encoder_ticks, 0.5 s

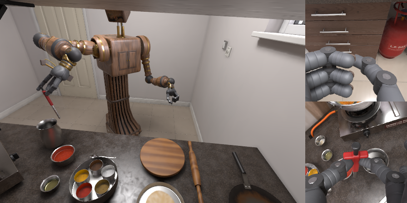R joints -1 104 111 -126 87 22, 489 -662 328, 24 -71 -66, -97 -13 -21, 7, tips 0 -13 144, 23 77 145, 0 11 147, -23 78 145. L joints 5 8 105 49 -60 40, 620 140 57, 67 -59 -44, -70 -71 -11, 0, tips 0 0 145, 23 -11 109, 0 -11 108, -23 -11 108. Torso joints 731. Camera 1277 -672 660, -64 58 -51, 64 76 5
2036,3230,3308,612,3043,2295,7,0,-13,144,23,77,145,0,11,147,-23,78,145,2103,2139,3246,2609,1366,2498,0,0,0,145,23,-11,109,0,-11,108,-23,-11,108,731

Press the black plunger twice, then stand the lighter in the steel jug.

1935,3295,3239,604,3052,2178,0,0,7,134,23,76,146,0,-21,127,-23,76,145,2103,2139,3247,2609,1365,2498,0,0,0,145,23,-11,109,0,-11,108,-23,-11,109,731
